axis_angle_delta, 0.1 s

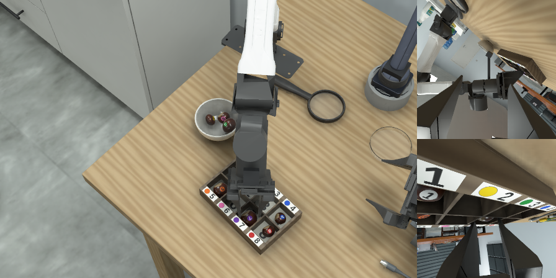R 433 -78 37, 59 39 -71, -56 83 -1, 35. L 274 103 117, 3 -96 -27, 86 16 -48, 75. Camera 819 168 1093, -38 -34 -86, -60 80 -4

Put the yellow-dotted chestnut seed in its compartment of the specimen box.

right position: 0.0 0.1 0.3; rotation: -0.32 0.58 0.75 0.1
left position: 0.0 0.0 0.0
